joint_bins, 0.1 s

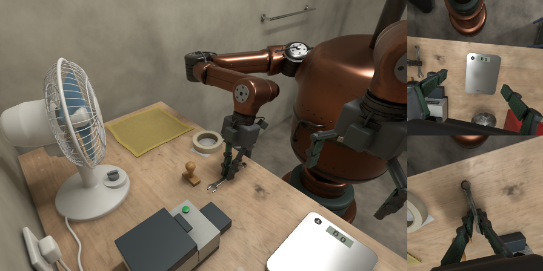R joints 77 59 -59 132 77 -95 87, 551 -140 23, 24 0 -97, 0 100 0, 12. L joints 135 65 -102 113 127 -80 56, 539 150 195, 0 0 -100, 18 98 0, 138. Torso joints 296. Camera 954 200 565, -53 -60 -60, -75 66 -1

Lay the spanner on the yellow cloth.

131 129 131 128 133 126 128 0 128 128 128 128 128 128 128 255 128
